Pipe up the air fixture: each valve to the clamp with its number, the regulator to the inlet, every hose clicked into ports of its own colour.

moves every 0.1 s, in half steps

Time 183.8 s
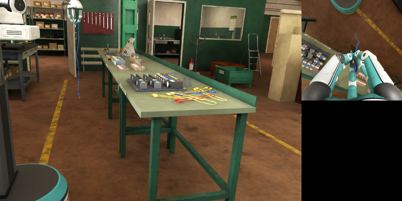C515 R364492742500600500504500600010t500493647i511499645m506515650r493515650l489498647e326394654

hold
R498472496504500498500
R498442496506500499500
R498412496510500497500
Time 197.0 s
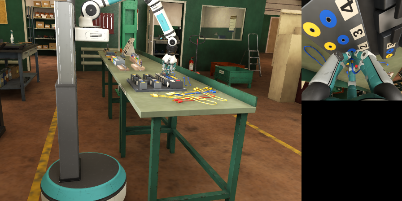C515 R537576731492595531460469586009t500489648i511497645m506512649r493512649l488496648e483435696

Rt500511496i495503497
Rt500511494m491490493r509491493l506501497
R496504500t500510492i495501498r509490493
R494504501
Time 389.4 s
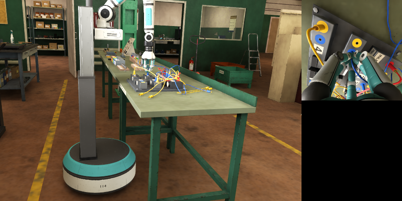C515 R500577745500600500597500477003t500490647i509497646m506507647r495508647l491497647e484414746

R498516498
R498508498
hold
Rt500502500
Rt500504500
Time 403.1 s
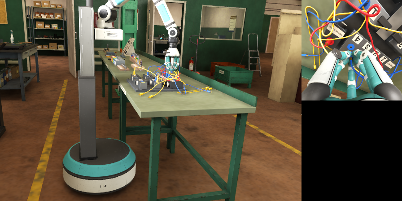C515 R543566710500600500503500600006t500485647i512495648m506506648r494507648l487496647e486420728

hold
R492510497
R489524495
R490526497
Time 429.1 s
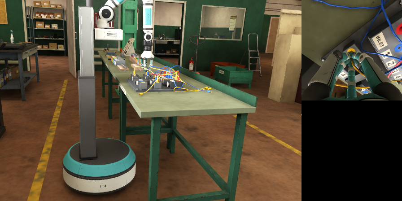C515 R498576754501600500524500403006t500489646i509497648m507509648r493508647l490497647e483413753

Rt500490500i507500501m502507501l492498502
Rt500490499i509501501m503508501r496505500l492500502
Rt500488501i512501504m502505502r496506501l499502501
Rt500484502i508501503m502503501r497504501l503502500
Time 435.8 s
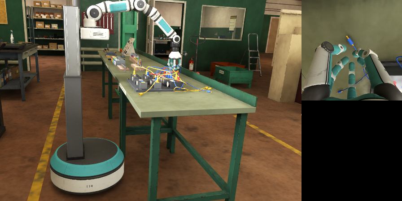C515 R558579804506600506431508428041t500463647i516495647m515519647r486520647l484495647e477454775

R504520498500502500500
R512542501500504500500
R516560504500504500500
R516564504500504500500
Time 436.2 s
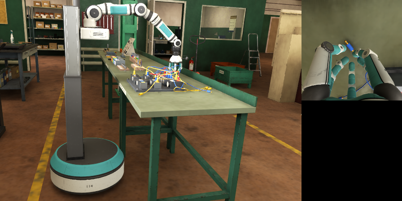C515 R561589805505600505429507430041t500463647i516495647m515519647r486520647l484495647e478464775

R508550501
R502530498
R498518498
R498516498
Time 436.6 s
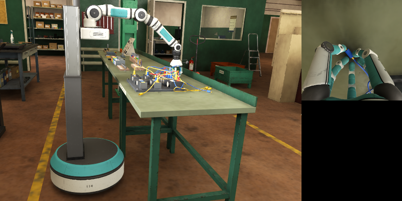C515 R562596805505600505428508431041t500463647i516495647m515519647r486520647l484495647e479473776

R498510498
hold
Rt500501499m500501500r499501500
Rt500502499m500502500
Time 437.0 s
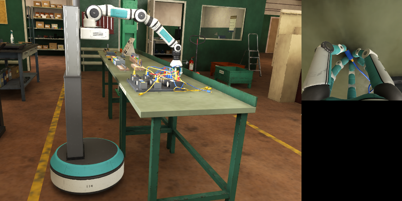C515 R562596805505600505428508431041t500463646i516495647m514519647r486520647l484495647e479474776

hold
Rt500502499m501502500r499501500
hold
Rt500501500
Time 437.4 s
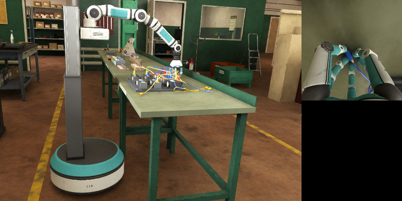C515 R562597805505600505428508431040t500466645i516495647m514520646r486520646l484495647e479475776

Rt500498502i498500500m500500501r500500501
Rt500496502i496501499m500499501l505501499
Rt500495503m499498501r501498501
Rt500495502i495502499
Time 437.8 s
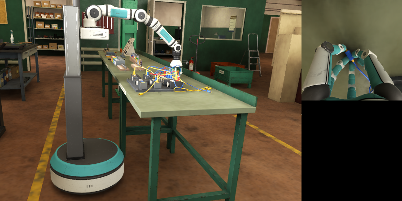C515 R562596805505600505428508431041t500462648i513496647m514519647r486519647l487496647e479474776

Rt500497501m500499501l506502498
Rt500500498m501501500r500501500l506502497
Ri494501497m502502500r498502500
hold
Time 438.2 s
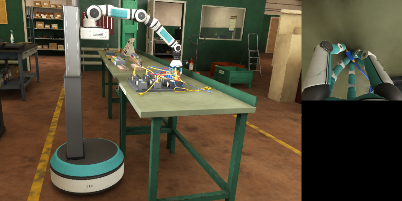C515 R562597805505600505428507431040t500461646i513497647m513518646r487518646l488497647e479475776

hold
Rt500502500m502502501r498503501
Rm503503502r498504502
Rm503504502r497504502
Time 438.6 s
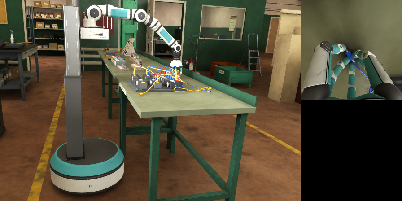C515 R562597805505600505428508431041t500462646i513497647m514519646r486519646l488497647e479475776

Rt500503500
Rt500502500m503505502r497504502
R496490498498500502500t500501500m504505502
R496474498495500506500
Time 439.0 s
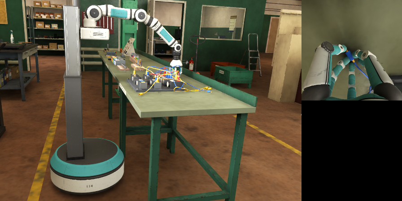C515 R561595805504600504428506430045t500464646i513497647m517523648r484522648l488497647e479474776

R500462498493500507500t500499500m501500500r500500501
R500460498493500507500m498497499r501498499
R498472498
Rr502498498
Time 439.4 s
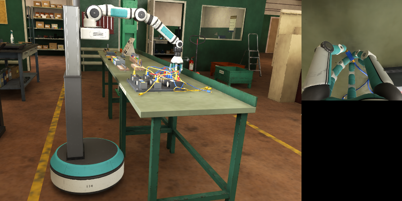C515 R562589805500600500428500430044t500463646i513497647m516521647r485521647l488497647e479473777

R496496498
hold
Rt500502500m499499499
R498498498t500511503m495493500r505493500
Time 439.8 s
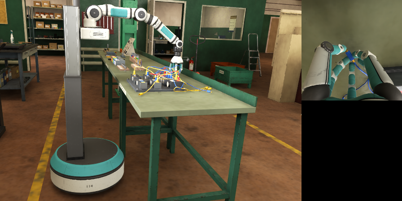C515 R562589805500600500428500430041t500464646i513497647m515520647r486520646l488497647e479472777

hold
Rt500511503m495493500r505493500
Rt500512502m495493500r505493500
Rt500512500m495493499r505493499
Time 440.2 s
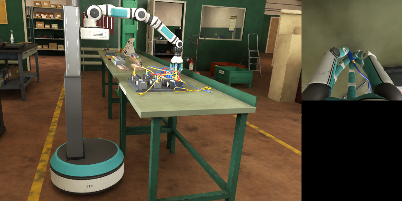C515 R562589805500600500428500430022t500475652i513498647m509513648r491513647l488498647e479472777

Rt500513499m495493499r505493499
Rt500521494m495493499r504493499l505499498
Rt500514492m497496499r504493499
Rt500513491m495494497r505492498
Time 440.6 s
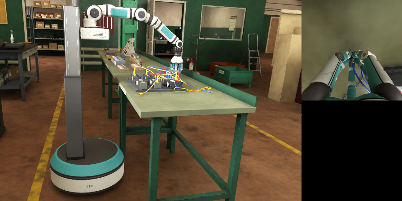C515 R562589805500600500428500430010t500486650i513497647m507510649r493510649l488497647e479472777

Rt500508493m493490495r506489496
Rt500510490m491487492r508486492
Rt500514488m490485490
Rt500518487r506491494l505502498
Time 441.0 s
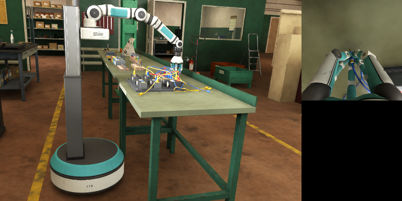C515 R562589805500600500428500430007t500486646i512496647m506508649r493508649l488496647e479472777

hold
hold
hold
R498472498t500504502m498496497r503498497
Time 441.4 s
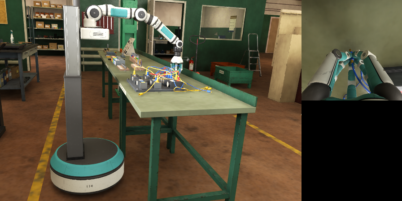C515 R561589805500600500428500430007t500487645i512497646m506509649r493509650l487497647e479472777

R498440498t500508502m498495496r502500498
R496406496500498500500t500514499r502501498
R491388491500494500500m496492494r503498497
R474384479500480500500t500514494m494488492r504494495
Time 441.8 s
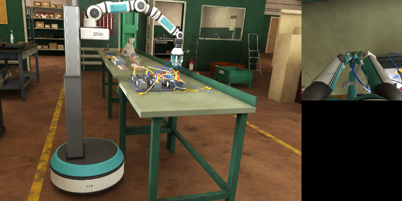C515 R560568804501600500431501428010t500490650i512497646m507512649r493513649l488498647e477456776

R456394463500464502500t500511490m492483489r506490493l505499498
R434422444500452502500
R417452430500444502500
R408476423500440502500t500501498m498496499
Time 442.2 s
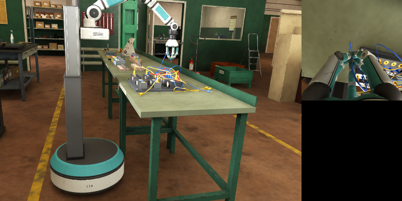C515 R545554792500600501463501407008t500489648i511496646m507510648r493511648l488497647e468431770

R408490423498436500500t500502498m496493498
R410498425498434500500t500504496m494490496
R410500427500432502500t500507495m492488494r505493495l504502498
R412500427500432502500t500510494m490486492
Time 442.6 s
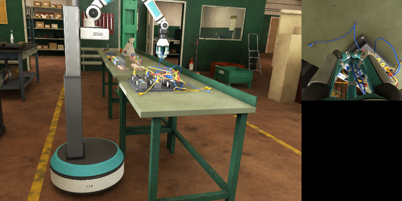C515 R528553778501600500506500400008t500487647i512495646m507509649r493510647l488495647e459416762

R412498425500434502500t500513493i495503497m489484489r505494496
R410498425500434502500t500516492l505503497
R406498423500434500500
R402498420498436500500t500504500m498497497
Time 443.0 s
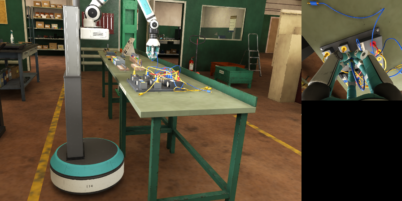C515 R506553759501600501558500418008t500488647i511495646m506509649r493510648l488496647e450407754

R401500418498440502500t500505498m500498497
R401506418500450502500t500507497m500498497
R402514420500460502500t500509495m498495495
R417536432498476500500t500510494m495491493
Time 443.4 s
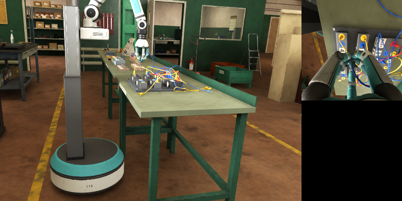C515 R485556742500600501582500443009t500489648i512496646m508511648r494511648l488497647e442401746

R439562449t500511493i495501497m492487491r504492495l504500498
R463564470
R485548488500500502500t500501499m497496499
R496526498t500502499m495493498
